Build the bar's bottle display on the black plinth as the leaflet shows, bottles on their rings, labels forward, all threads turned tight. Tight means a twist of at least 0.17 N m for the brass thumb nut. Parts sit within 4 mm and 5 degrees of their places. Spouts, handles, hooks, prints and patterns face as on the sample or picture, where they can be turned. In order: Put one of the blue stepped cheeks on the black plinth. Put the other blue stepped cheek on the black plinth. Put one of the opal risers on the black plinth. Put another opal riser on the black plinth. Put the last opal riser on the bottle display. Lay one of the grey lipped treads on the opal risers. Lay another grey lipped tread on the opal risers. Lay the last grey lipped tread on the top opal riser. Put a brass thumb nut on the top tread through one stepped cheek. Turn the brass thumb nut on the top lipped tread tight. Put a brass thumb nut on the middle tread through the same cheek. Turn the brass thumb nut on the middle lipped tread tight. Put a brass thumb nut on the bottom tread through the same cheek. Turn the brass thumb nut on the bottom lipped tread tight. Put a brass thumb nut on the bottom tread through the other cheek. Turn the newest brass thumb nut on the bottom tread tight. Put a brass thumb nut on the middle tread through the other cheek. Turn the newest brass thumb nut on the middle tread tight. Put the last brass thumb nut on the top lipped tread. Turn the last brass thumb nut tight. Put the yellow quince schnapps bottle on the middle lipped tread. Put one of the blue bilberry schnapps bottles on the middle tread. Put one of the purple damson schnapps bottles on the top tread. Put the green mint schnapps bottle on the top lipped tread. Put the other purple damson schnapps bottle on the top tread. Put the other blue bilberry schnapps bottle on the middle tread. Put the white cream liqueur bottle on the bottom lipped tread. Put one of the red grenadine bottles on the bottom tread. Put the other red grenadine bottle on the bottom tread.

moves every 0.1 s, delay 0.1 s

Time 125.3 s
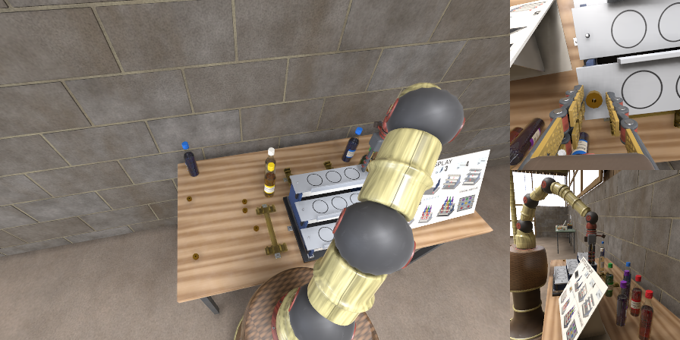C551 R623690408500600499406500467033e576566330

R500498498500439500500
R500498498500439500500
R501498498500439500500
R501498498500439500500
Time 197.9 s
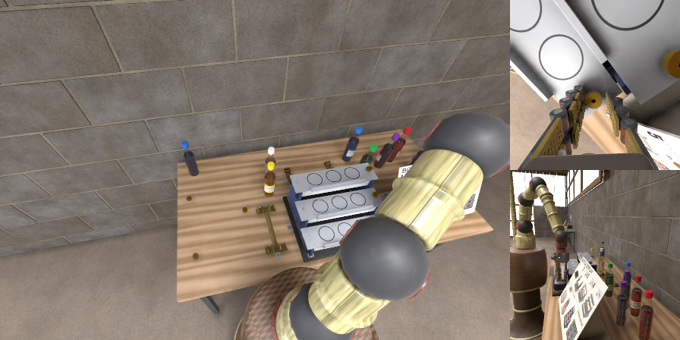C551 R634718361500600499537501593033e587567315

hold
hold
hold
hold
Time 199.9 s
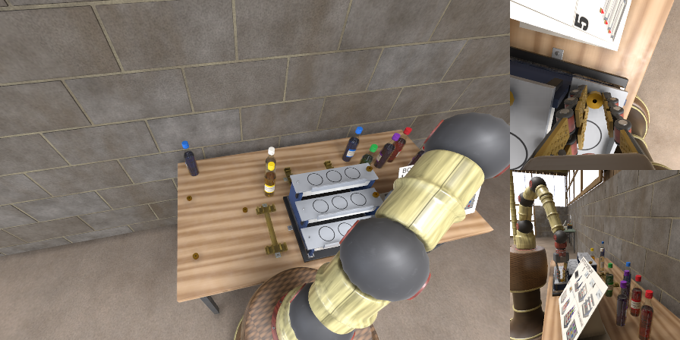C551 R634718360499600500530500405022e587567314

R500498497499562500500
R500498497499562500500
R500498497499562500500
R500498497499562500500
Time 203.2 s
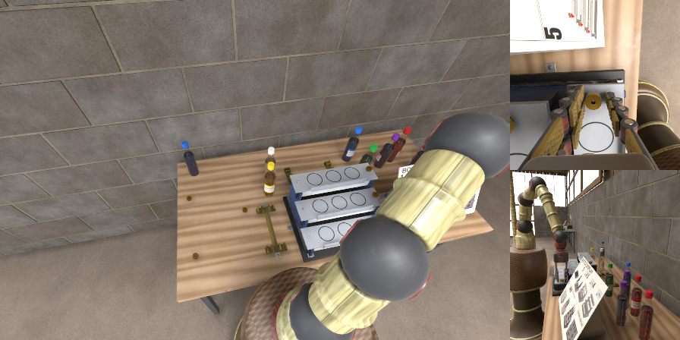C551 R634718360500600500531500405033e587566315

R501498499500439500500
R501498500500438500500
R500498500500438500500
R500498500500439500500
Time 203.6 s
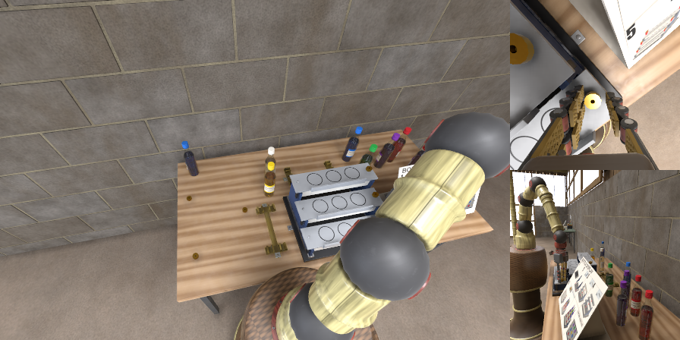C551 R634718361500600500594500466033e587566315

R500498500500439500500
R499499500500439500500
R499499499500439500500
R499498499500439500500
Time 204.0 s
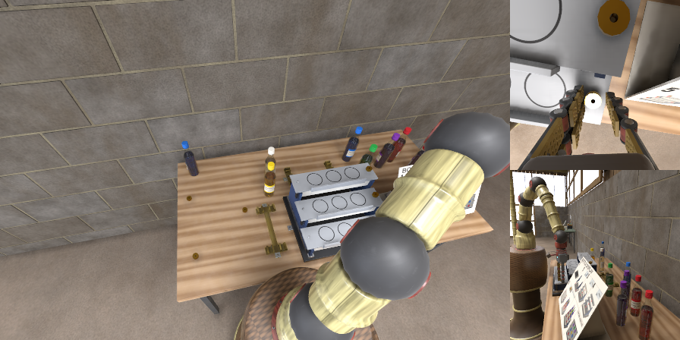C551 R634718361500600499585501552033e587567315

R499498499500443500479
R499498499501463500500
hold
R500498499500498500500
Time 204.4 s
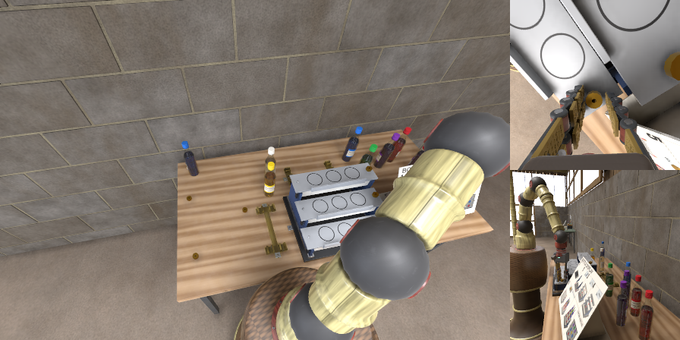C551 R634718361500600500535500594029e587566315

hold
hold
hold
hold
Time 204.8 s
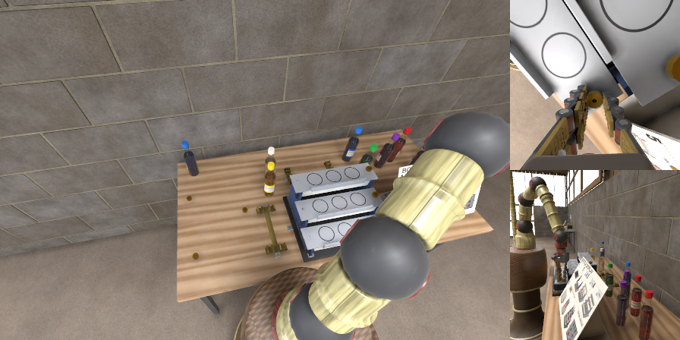C551 R634718361500600499535501594022e587567315

hold
hold
R500498499500504500500
R500498499500525500500
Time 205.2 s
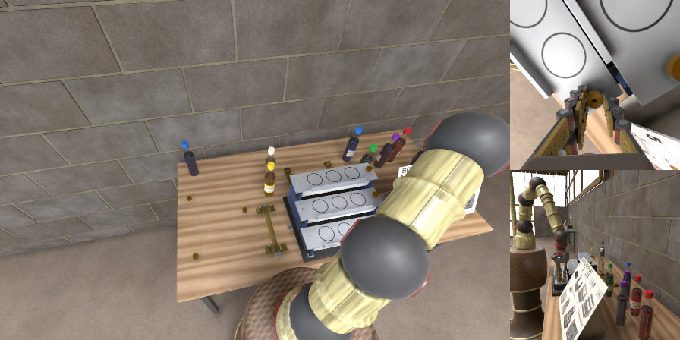C551 R634718361500600499536501593022e587567315

R500498499500548500500
R500498499500559500500
R501498499500561500500
R501498499500562500500
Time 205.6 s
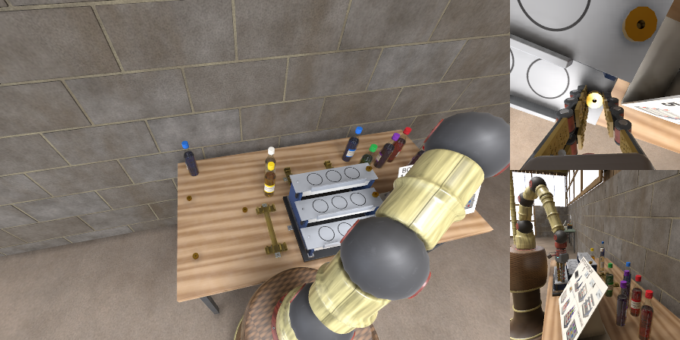C551 R634718361500600499586501551022e587567315

R501498498500562500500
R501498498500562499500
R501498498500562499500
R501498498500562500500
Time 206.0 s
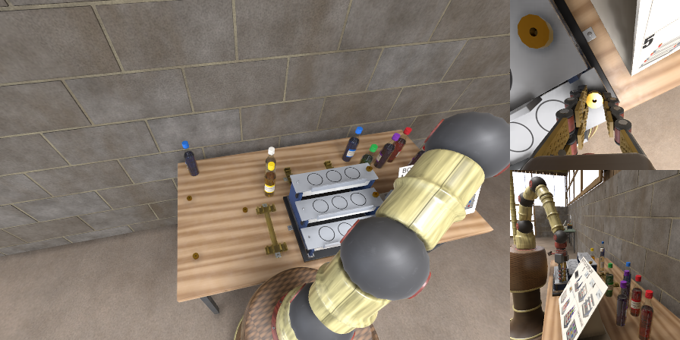C551 R634718361499600500593500464022e588566315

R501498498500562499500
R501498498500562499500
R501498498500562499500
R501498498500562500500
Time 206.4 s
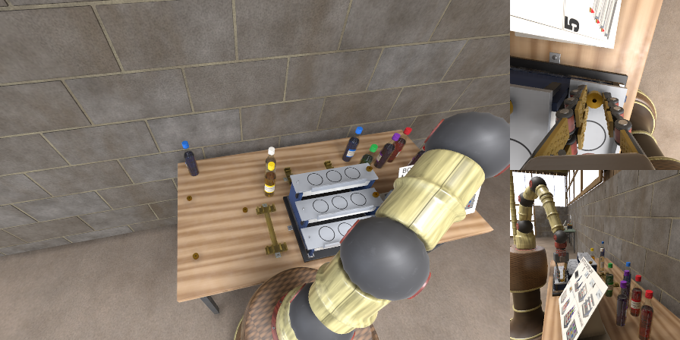C551 R634718360499600500530500405022e587566315

R501498498500562500500
R500498498499562499500
R500498497499562499500
R500498497499562500500
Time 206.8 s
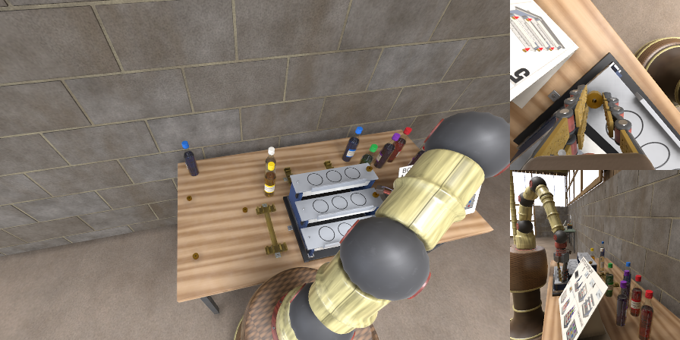C551 R634718361500600500444500417022e587566315

R500498498500562500500
R499498498500563500500
R499498498499564500500
R499498498499564500500
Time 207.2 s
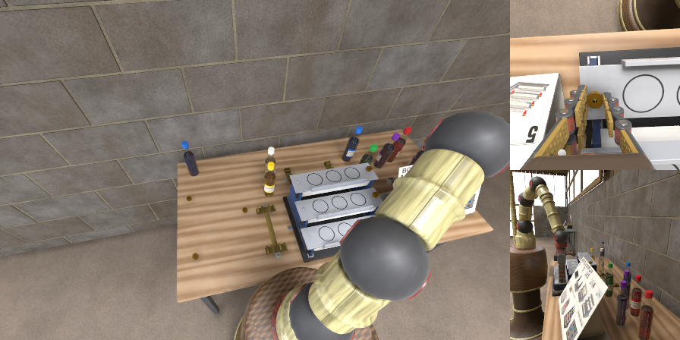C551 R634718361500600500400500491022e587566315

R499498498500560500500
R499498499500539500500
R500498499500515500500
R500498499500504500500
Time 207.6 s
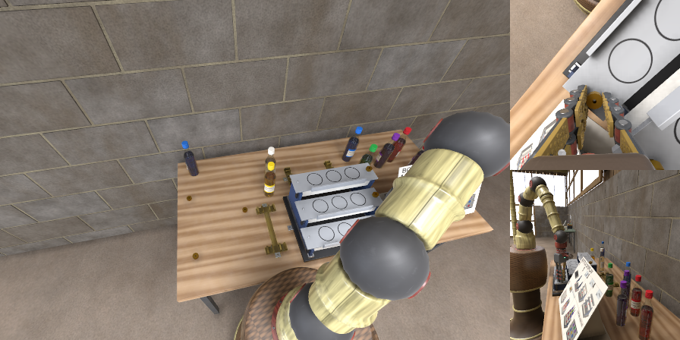C551 R633718361500600499416500555022e587566315

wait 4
R499498498
hold
hold
R499498498500501500512
hold
hold
hold
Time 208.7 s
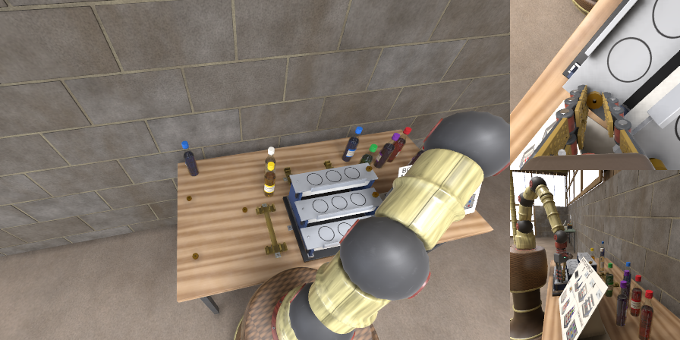C551 R633718361500600500417500555022e587566315

hold
hold
hold
hold
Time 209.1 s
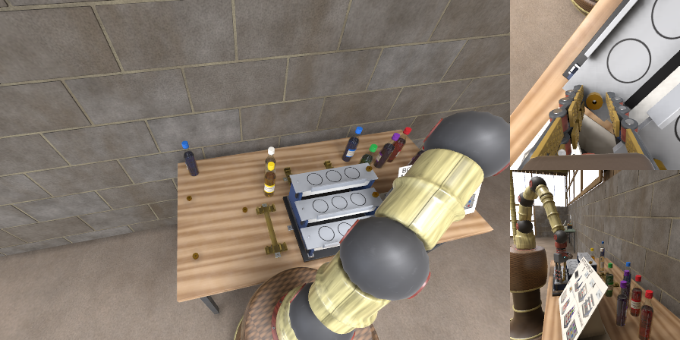C551 R633718361500600499417500556034e587566315

R499495499
R499488499
R499476499500499500500
R497462498
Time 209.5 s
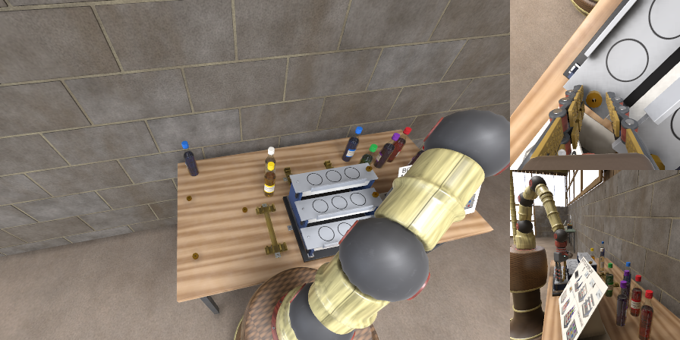C551 R633715361500600499417500556034e586565314

R491453498500496500500
R482449497500491500500
R472454497500485500508
R462463496500478501500
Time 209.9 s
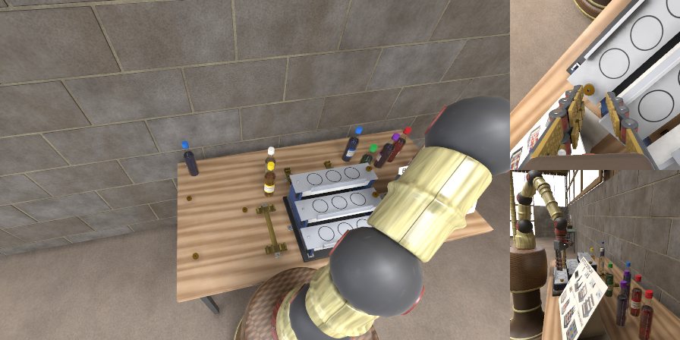C551 R628696361501600500412501548034e577555307

R455475496499472501500
R453485496499467501500
R452494496500463501500
R453499496500461501500
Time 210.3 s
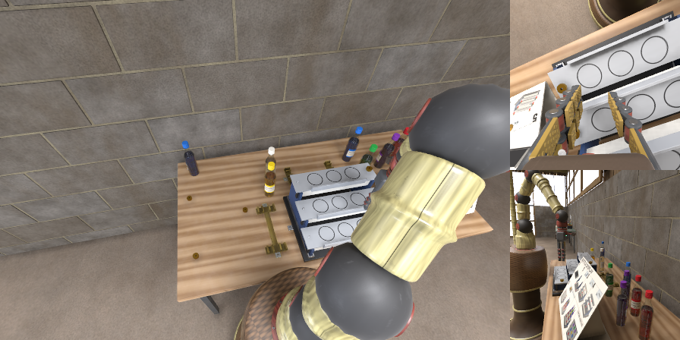C551 R610687359501600500400501507042e564546300

R455503497500461501500
R457505497499461501500
R458506498500460501500
R460505499500460501500
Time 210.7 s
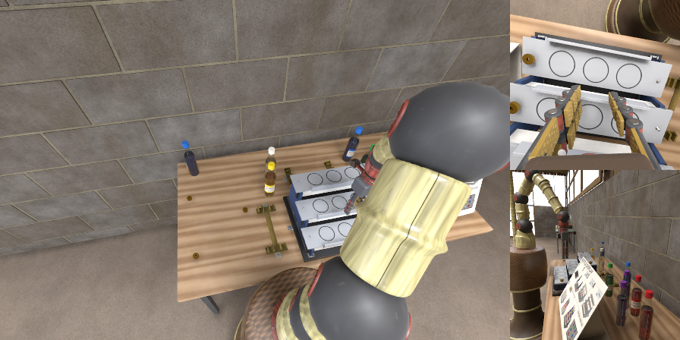C551 R592688359501600499412501452042e555543297

R460506498500460501500
R461506499500460501500
R462506500500459501500
R462505501500459501500
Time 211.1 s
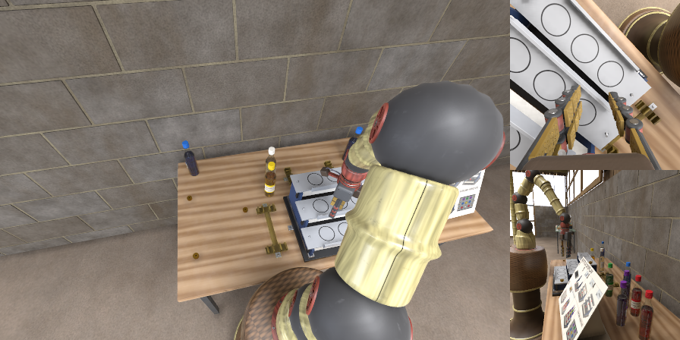C551 R575691359501600499454500411042e549543295

R463505502500460501500
R463505502500460502500
R463506502500459502500
R463506504500459501500
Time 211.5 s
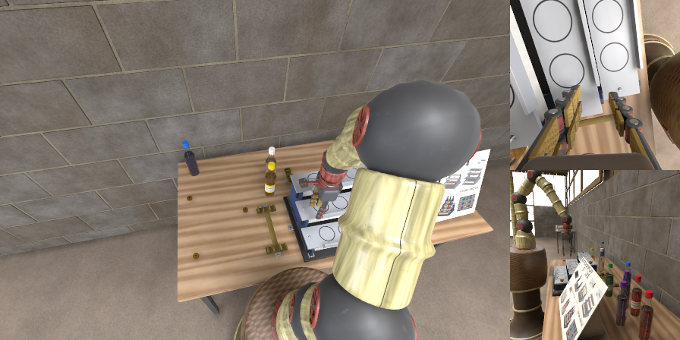C551 R560693360500600499511499401042e545543296

R463506505500460501500
R463506506500460501500
R462507507500460501500
R462508508500460501500
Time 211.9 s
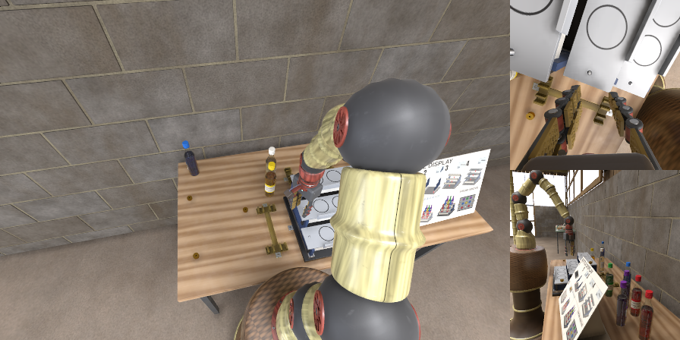C551 R542697363501600499570499429042e539544300

R462509509501460501500
R462509510501460501500
R462510512500460501500
R461512513500460501500
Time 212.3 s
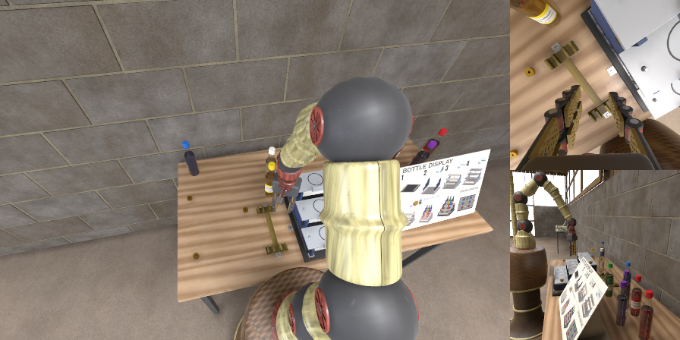C551 R528700367501600500596499472042e535546304

R460514516500461502500
R459516518500462502500
R459520520500463501500
R459524521501465501500
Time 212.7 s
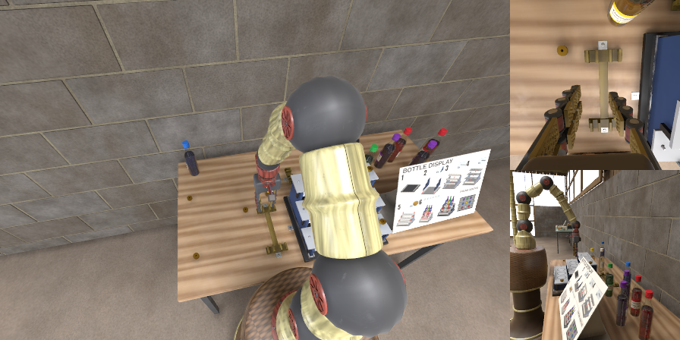C551 R511707373500600499596500528042e527551313

R461529522501469501500
R464534522501474501500
R472537519500480501500
R481536513500488501500
